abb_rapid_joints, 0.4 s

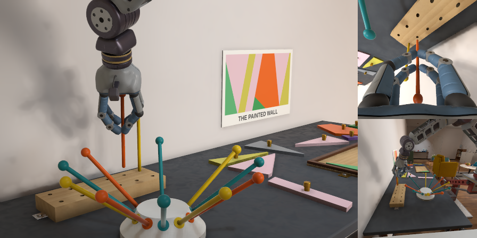R joints 85 52 71 -25 42 -28, 264 -772 156, -26 -31 -91, 77 -64 0, 0, tips 18 -6 146, 18 7 146, -18 10 146, -18 -10 146. Torso joints 429. Base. Camera 758 -49 326, -67 -72 -18, -74 68 0
MoveAbsJ [85.4,51.9,71.4,-25.3,41.8,-28.4], vmax, fine, tool0;
g_MoveTo 0.0;
Set_thumb [18.4,-6.1,145.5];
Set_index [18.4,6.9,145.8];
Set_middle [-18.4,10.4,146.2];
Set_ring [-18.4,-9.8,146.4];
Set_torso [428.8];
Set_base [0.0,0.0,0.0];

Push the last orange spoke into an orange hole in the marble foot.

MoveAbsJ [87.5,49.5,71.0,-18.7,47.7,-32.5], vmax, fine, tool0;
Set_thumb [18.4,-3.2,145.1];
Set_index [18.4,3.9,144.4];
Set_middle [-18.4,5.2,144.2];
Set_ring [-18.4,-4.7,144.2];
